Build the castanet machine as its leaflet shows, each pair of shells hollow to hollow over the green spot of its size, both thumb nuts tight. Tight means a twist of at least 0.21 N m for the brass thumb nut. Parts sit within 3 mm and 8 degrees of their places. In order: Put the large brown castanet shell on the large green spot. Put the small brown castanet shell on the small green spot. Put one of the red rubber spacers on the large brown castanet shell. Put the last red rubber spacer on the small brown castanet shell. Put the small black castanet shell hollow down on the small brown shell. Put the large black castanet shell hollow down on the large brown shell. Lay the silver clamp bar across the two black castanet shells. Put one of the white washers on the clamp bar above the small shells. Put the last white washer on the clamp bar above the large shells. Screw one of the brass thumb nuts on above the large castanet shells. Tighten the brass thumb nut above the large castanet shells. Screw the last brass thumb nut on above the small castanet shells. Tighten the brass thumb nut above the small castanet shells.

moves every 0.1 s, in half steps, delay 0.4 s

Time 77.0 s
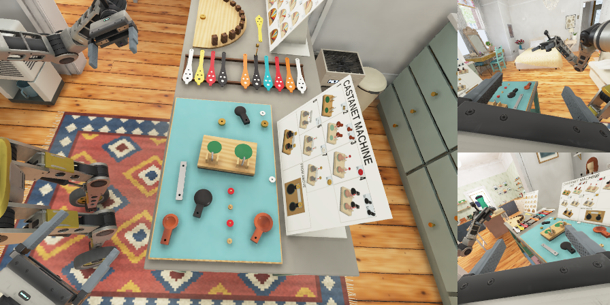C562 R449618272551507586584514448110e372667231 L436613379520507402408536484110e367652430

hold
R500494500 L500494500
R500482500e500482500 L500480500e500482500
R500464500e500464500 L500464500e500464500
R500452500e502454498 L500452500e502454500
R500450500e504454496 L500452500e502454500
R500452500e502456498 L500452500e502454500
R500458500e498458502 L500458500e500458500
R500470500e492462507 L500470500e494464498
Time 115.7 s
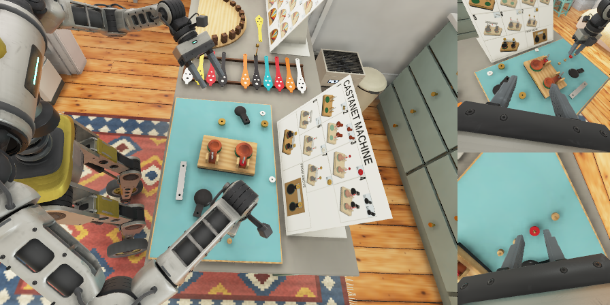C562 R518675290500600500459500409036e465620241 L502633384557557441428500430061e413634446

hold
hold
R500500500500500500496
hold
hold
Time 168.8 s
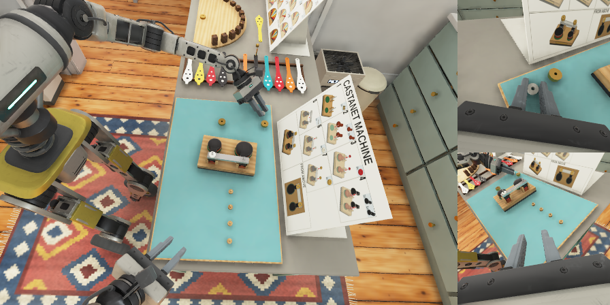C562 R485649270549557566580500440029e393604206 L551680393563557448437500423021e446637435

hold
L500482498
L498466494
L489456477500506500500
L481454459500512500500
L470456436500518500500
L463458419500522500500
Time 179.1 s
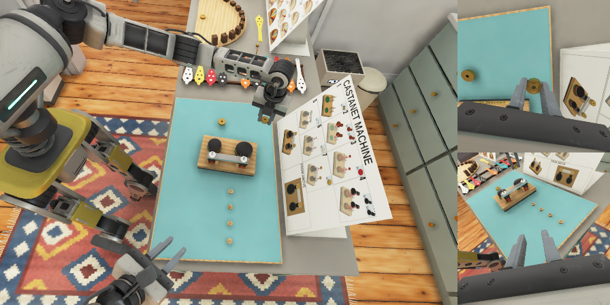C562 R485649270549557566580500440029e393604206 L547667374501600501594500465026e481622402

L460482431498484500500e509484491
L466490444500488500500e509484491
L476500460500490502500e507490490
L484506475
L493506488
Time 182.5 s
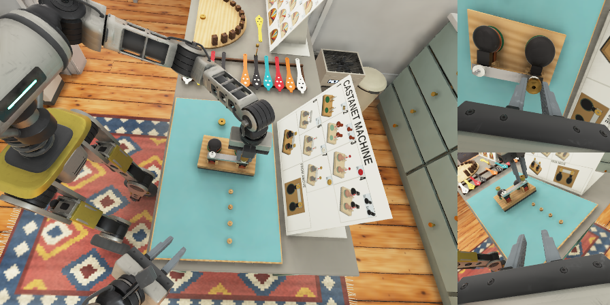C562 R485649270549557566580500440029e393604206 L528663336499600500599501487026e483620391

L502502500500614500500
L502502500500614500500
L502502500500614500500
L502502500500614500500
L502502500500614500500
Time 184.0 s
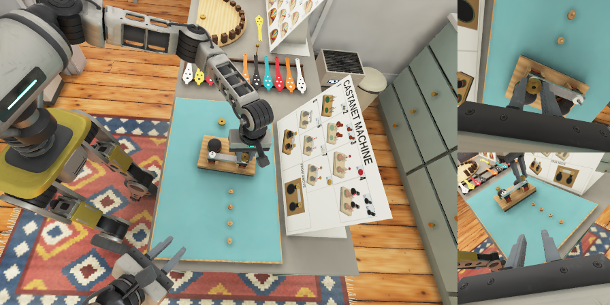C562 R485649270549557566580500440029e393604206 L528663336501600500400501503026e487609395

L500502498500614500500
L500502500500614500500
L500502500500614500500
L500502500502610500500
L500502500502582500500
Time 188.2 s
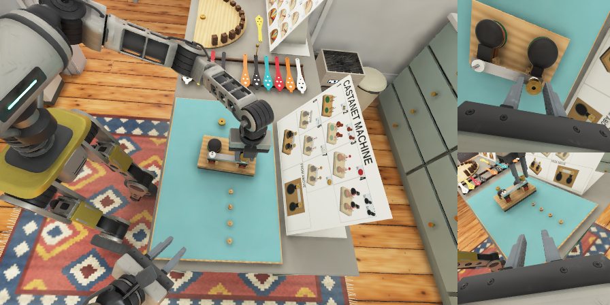C562 R485649270549557566580500440029e393604206 L528664336500600500600500507037e483620391

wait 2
L500500500500550500500
L500500500500600500500
L500500500500620500500
L500500500500620500500
L500500500500622500500
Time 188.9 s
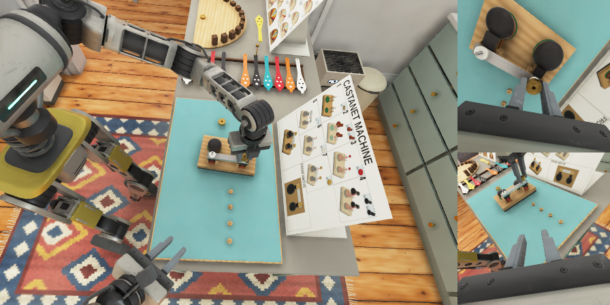C562 R485649270549557566580500440029e393604206 L528664336500600500598500522026e483621391

L500500500500622500500
L500500500500622500500
L500500500500622500500e502494502
L500500500500622500500
L500500500500622500500
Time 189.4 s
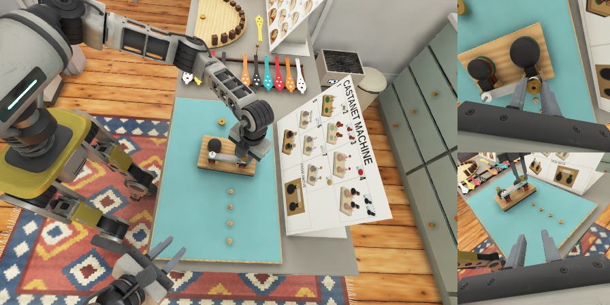C562 R485649270549557566580500440029e393604206 L528664336500600500570500428026e485617393

L500500500500622500500
L500500500500622500500
L500500500500622500500
L500500500500622500500
L500500500500622500500
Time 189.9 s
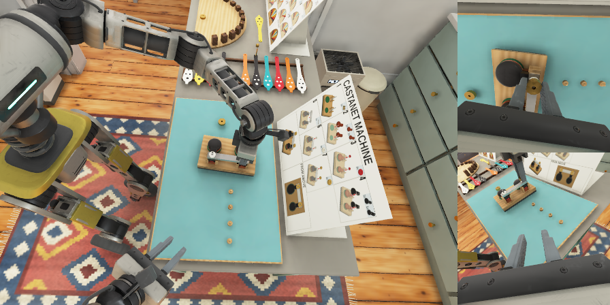C562 R485649270549557566580500440029e393604206 L528664336500600500466500406026e485614394

L500500500500622500500
L500500500500622500500
L500500500500622500500
L500500500500622500500
L500500500500622500500
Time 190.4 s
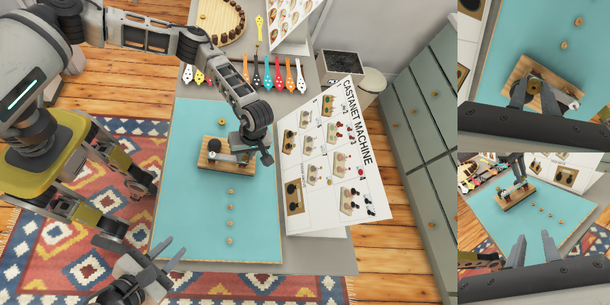C562 R485649270549557566580500440029e393604206 L528664336500600500401500490026e486610395

L500500500500622500500
L500500500500622500500
L500500500500622500500
L500500500500616500500
L500500500500586500500
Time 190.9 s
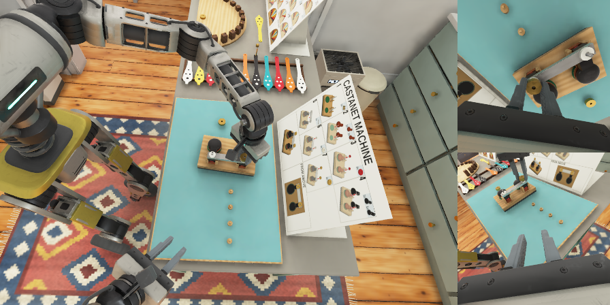C562 R485649270549557566580500440029e393604206 L528664336500600500447500585026e487608395

L500500500500550500514
L500500500500522500511
L500500500500508500500
hold
hold
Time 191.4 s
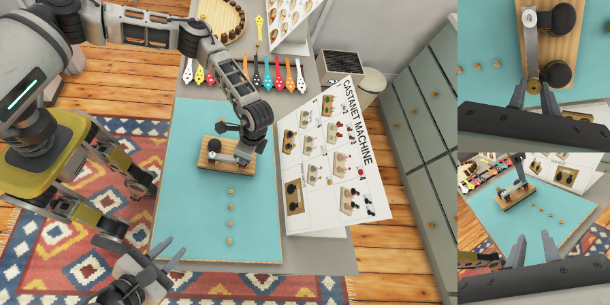C562 R485649270549557566580500440029e393604206 L528664336500600500545500590026e488605395

hold
hold
L500500500500450500500
L500500500500400500500
L500500500500380500500
L500500500500378500500
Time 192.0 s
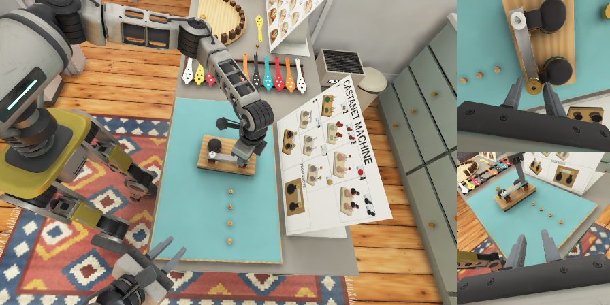C562 R485649270549557566580500440029e393604206 L528664336500600500554500584037e488605395

L500500498500378500500
L500500498500378500500e496516498
L500500500500378500500
L500500502500378500500
L500500500500378498500
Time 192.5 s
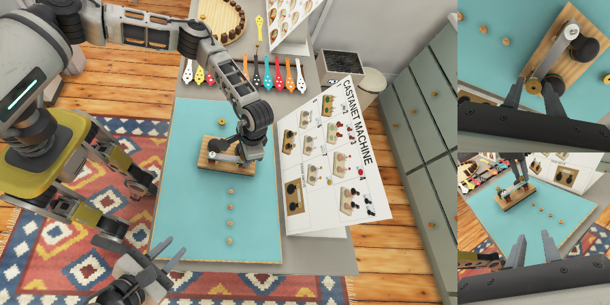C562 R485649270549557566580500440029e393604206 L528664336500600500466500594037e487606395

L500500500500378500500
L500500500500378500500
L500502500500378500500
L500500498500378498500
L500500500500378500500
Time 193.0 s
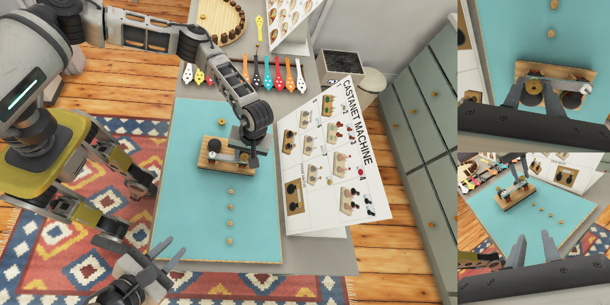C562 R485649270549557566580500440029e393604206 L528664336500600500401500510037e487610395

L498500500500378500500
L500500500500378500500
L500500500500380500500
L500502502500378500500e494520494
L500500500500378500500
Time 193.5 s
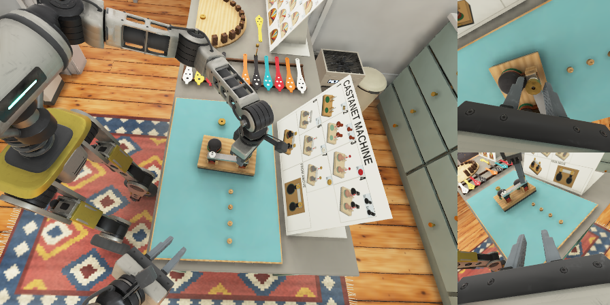C562 R485649270549557566580500440029e393604206 L528664336500600500448500415037e486612394

L500500500500378500500
L500500500500378500500
L500500500500378500500
L500500500500378500500
L500500500500384500500
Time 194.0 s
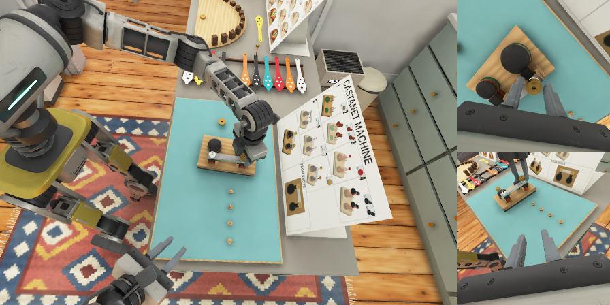C562 R485649270549557566580500440029e393604206 L528664336500600500554500416037e485616393

L500500500502416500500
L500500498500450500479
L500500500500478500500
hold
hold
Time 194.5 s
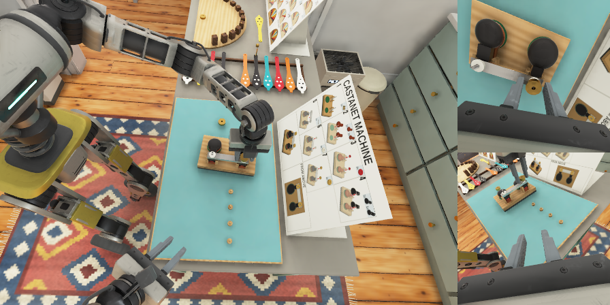C562 R485649270549557566580500440029e393604206 L528664336500600500600500507037e483620391

L500500500500500500500
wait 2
L500500502500550500500
L500500502500600500500
L500500502500620500500
L500500502500622500500
L500500500500622500500
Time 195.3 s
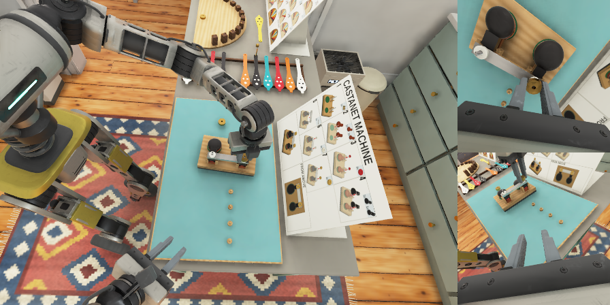C562 R485649270549557566580500440029e393604206 L528664336500600500598500519025e483621391

L502500500502622500500
L502500500500622500500
L502500500500622500500
L502500500500622500500
L502500500500622500500
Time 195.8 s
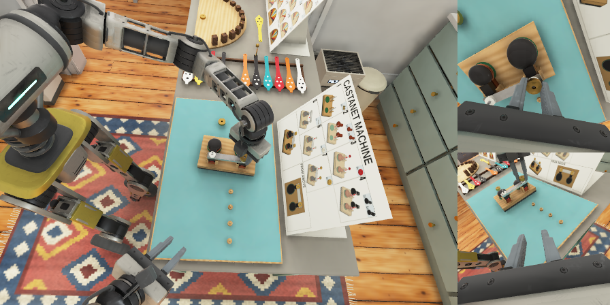C562 R485649270549557566580500440029e393604206 L528664336500600500561500421026e485617393

L502500500500622500500e502494502
L502500500500622500500
L502500498500622500500
L502500498500622500500
L502500498500622500500
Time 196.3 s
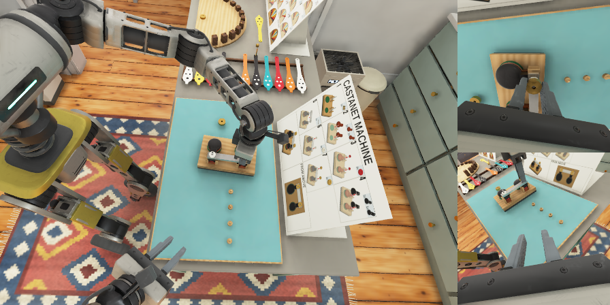C562 R485649270549557566580500440029e393604206 L528664336500600500455500410025e486613394

L500500498500622500500
L500500498500622500500
L500500498500622500500
L500500498500622500500
L500500498500622500500
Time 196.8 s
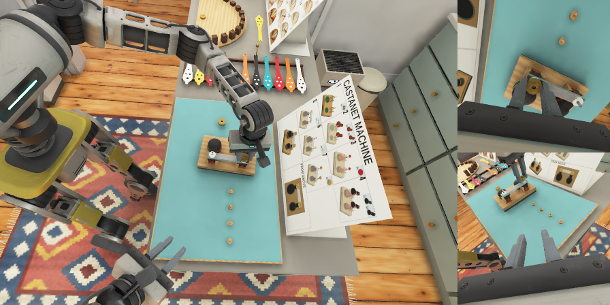C562 R485649270549557566580500440029e393604206 L528664336500600500400500501025e487610395

L500500498500622500500
L498500498500622500500
L498500500500622500500
L498500500500616500500
L498500500500586500500
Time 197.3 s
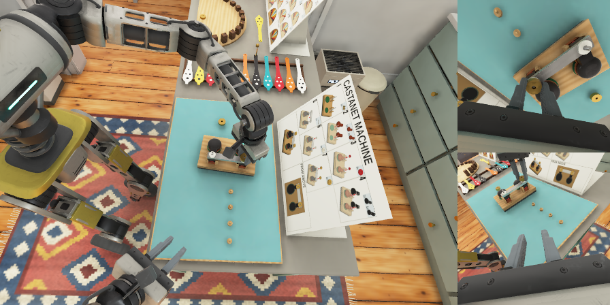C562 R485649270549557566580500440029e393604206 L528664336500600500457500590025e487607395

L498500500500552500514
L498500500500524500511
hold
hold
hold
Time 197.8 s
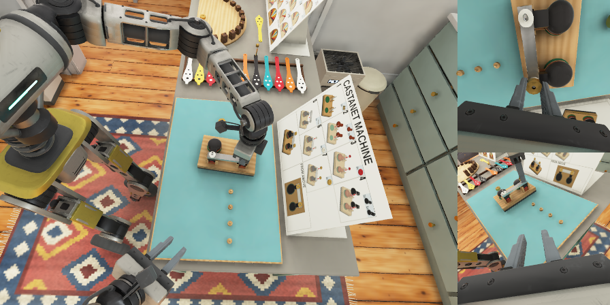C562 R485649270549557566580500440029e393604206 L528664336500600500548500588025e488605396

hold
L502500500500450500500
L502500500500400500500
L500500500500380500500
L500500500500378500500
L500502500500378500500
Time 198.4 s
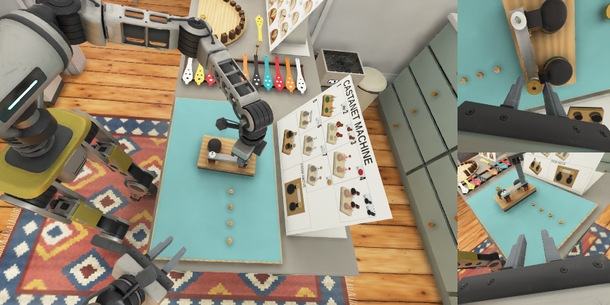C562 R485649270549557566580500440029e393604206 L528664336500600500551500586036e488605396

L500502500500378500500
L500500500500378500500e494518500
L500500500498378500500
L500500500500378500500
L500500500500378500500
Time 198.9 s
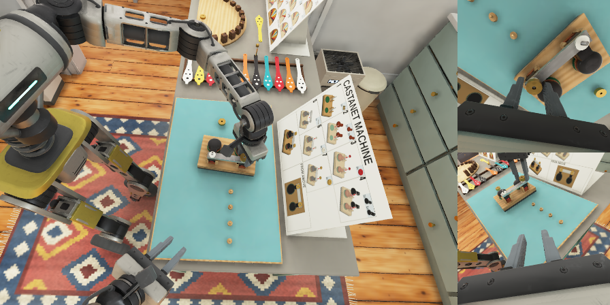C562 R485649270549557566580500440029e393604206 L528664336500600500446500584037e487607395

L500500500500378500500
L500500500500378500500
L500500500500378500500
L500502500500378500500
L500500500500378500500
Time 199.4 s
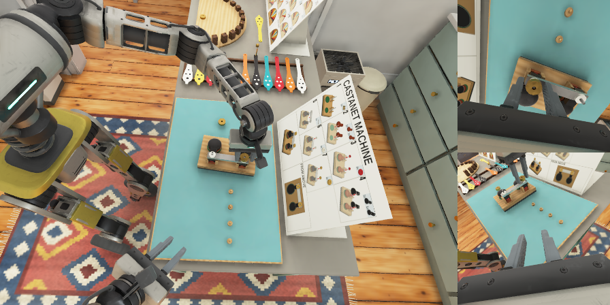C562 R485649270549557566580500440029e393604206 L528664336500600500401500488037e486610395

L500498500500378500500
L500500500500378500500
L500502500502378500500
L500500500500378500500
L500500500500380500500
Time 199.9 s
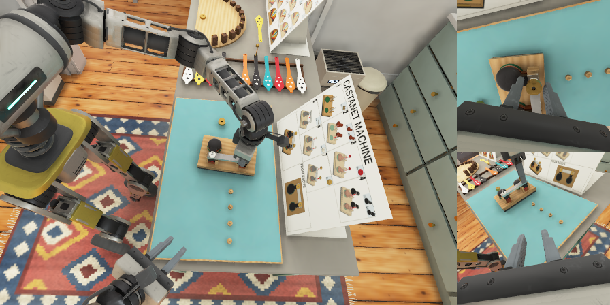C562 R485649270549557566580500440029e393604206 L528664336500600500468500405037e486613394

L498500500500380500500
L500500500500378500500
L500500500500378500500e493522490
L500500500500384500500
L500500500500414500500
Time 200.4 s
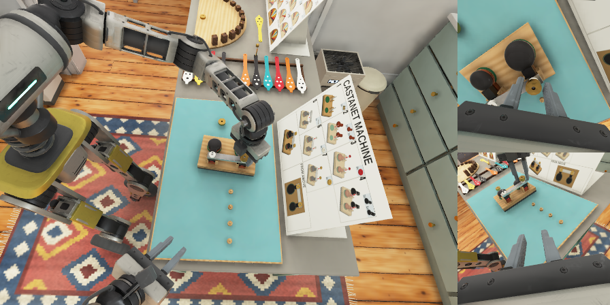C562 R485649270549557566580500440029e393604206 L528664336500600500571500429037e485617393

L500500500500450500479
L500500500500478500500
hold
hold
L500500500500500500500
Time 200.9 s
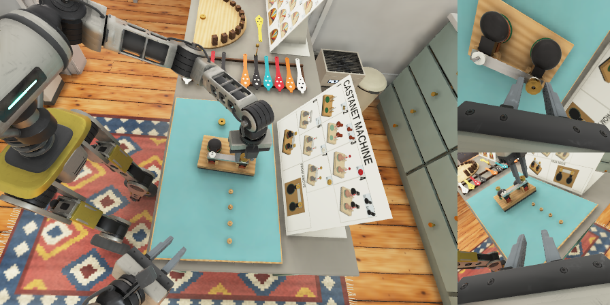C562 R485649270549557566580500440029e393604206 L528664336500600500599500516036e483621391

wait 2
L500500500500550500500
L500500500500600500500
L500500500500620500500
L500500500502622500500
L500500500500622500500
L500500500500622500500
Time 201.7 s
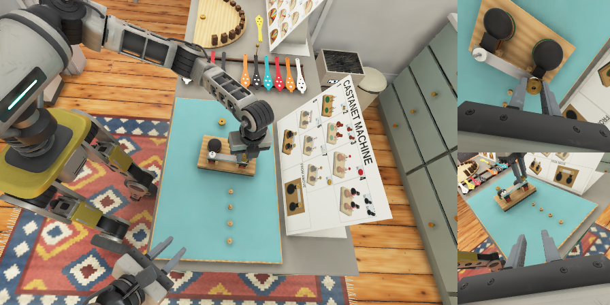C562 R485649270549557566580500440029e393604206 L528664336500600500600500509026e483621391

L502500500500622500500
L502500500500622500500
L502500500500622500500
L502500500500622500500
L502500500500622500500
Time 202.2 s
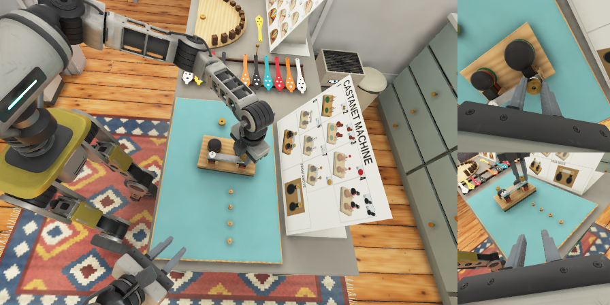C562 R485649270549557566580500440029e393604206 L528664336500600500552500415026e485616393

L502500500500622500500
L502500500500622500500
L502500500500622500500
L500500500500622500500
L500500498500622500500
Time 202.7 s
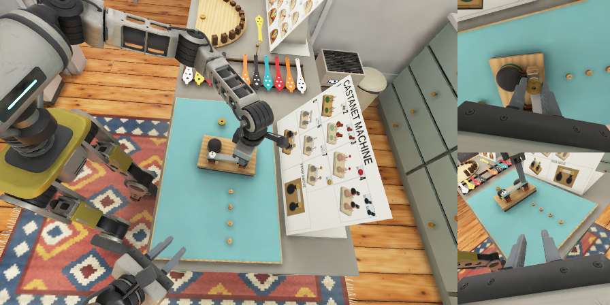C562 R485649270549557566580500440029e393604206 L528664336500600500446500416026e486612394

L500500498500622500500
L500500500500622500500
L500500500500622500500
L500500500500622500500
L500500500500622500500
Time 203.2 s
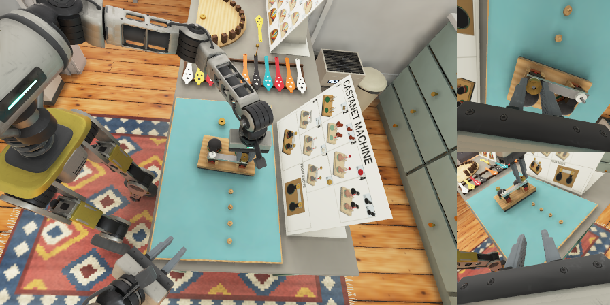C562 R485649270549557566580500440029e393604206 L528664336500600500401500512026e487609395

L500500500500622500500
L500500500500622500500
L500500500500616500500
L500500500500586500500
L500500500500550500514
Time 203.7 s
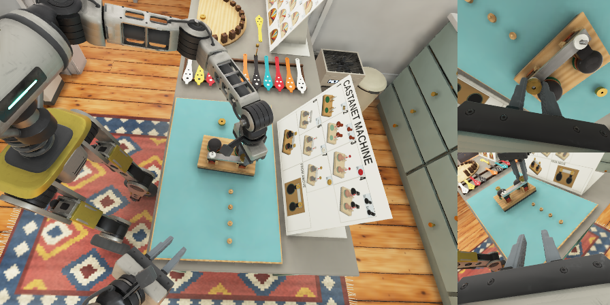C562 R485649270549557566580500440029e393604206 L528664336500600500468500595026e487607396

L500500500500522500511
hold
hold
hold
hold
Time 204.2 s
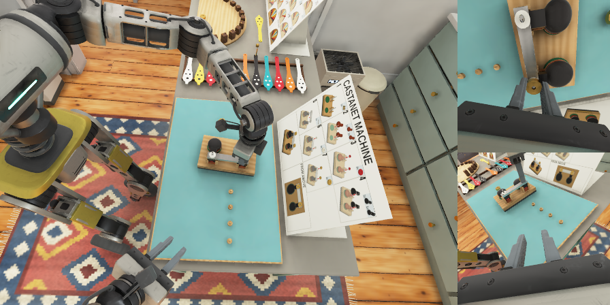C562 R485649270549557566580500440029e393604206 L528664336500600500551500586027e488605396

L500500500500452500500
L500502500500406500500e498514498
L500502500500386502500
L500500500500384502500
L500498500500382500500
L500500500500382500500
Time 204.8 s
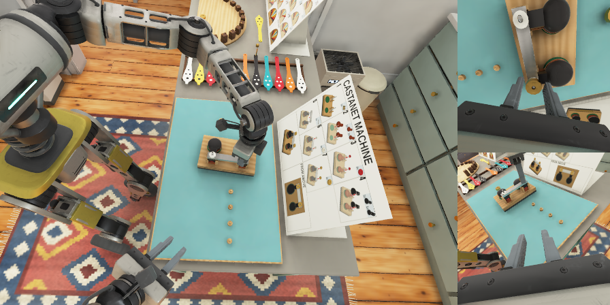C562 R485649270549557566580500440029e393604206 L528664336500600500542500591037e488605396

L500500500500384500500
L500500500500384500500
L500500500502384500500
L500500500500384500500
L500500500500382500500
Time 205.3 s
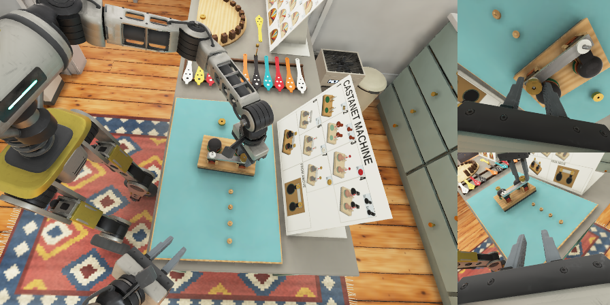C562 R485649270549557566580500440029e393604206 L528664336500600499441500581037e487608395

L500502500500382500500
L500500500500384500500
L500500500500384500500
L500500500500384500500
L500502500502384500500e494518494
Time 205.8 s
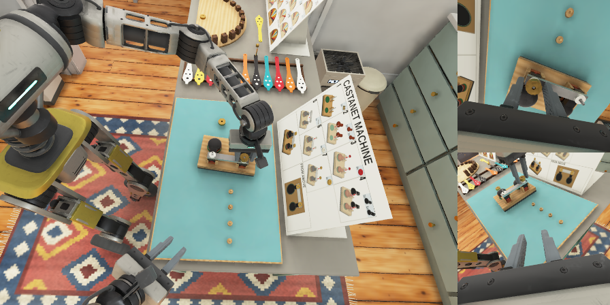C562 R485649270549557566580500440029e393604206 L528664336500600500401500486037e487610395

L500500500500382500500
L500500500500382500500
L500500500500384500500
L500500500500384500500
L500500500502384500500
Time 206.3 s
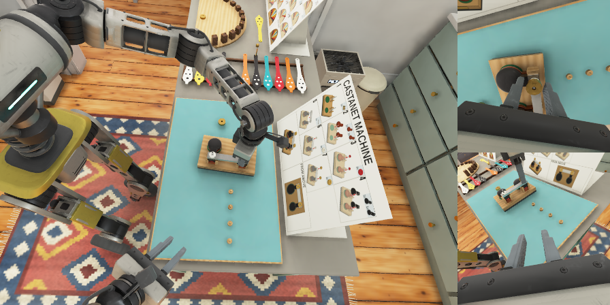C562 R485649270549557566580500440029e393604206 L528664336500600500464500407037e486613394

L498500500502388500500
L500500498500418500500
L500500500500450500479
L500500502500478500500
L500500500500494500500
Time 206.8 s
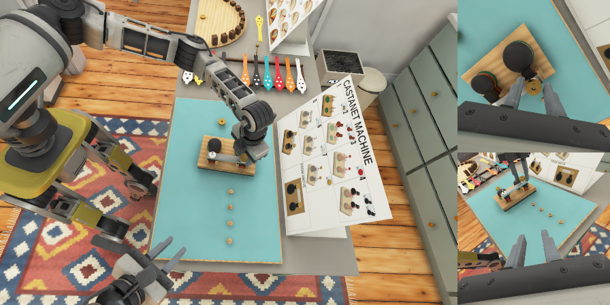C562 R485649270549557566580500440029e393604206 L528664336500600500565501424037e485617393

hold
hold
hold
L500500500500548500500
L500500500500596500500
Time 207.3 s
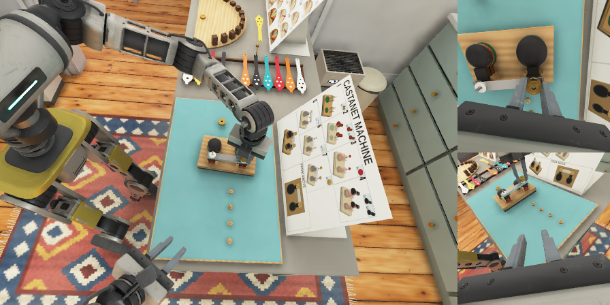C562 R485649270549557566580500440029e393604206 L528664336500600500591501458026e484618392

L500500500500616500500
L500500500500618500500
L500500500500620500500
L500500500500620500500
L500500500500618500500
L500500500500618500500
